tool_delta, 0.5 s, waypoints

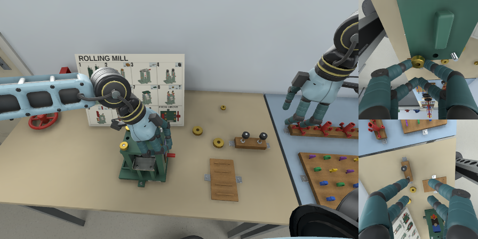R 307 358 302, -1 100 1, -24 1 -97, 36, tips 19 -26 131, 19 26 131, -19 26 131, -19 -26 131. L -45 433 252, 41 91 -7, 17 0 99, 16, tips 18 15 129, 19 -16 130, -19 -4 126, -19 5 127. Base. Camera 1487, 0 78 62, 100 0 0

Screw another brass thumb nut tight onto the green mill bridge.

R499499500500500500501t500500500i500500500m500500500r500500500 L511486495566499641485t500467480i500546462m500534468r500466468 B500500500
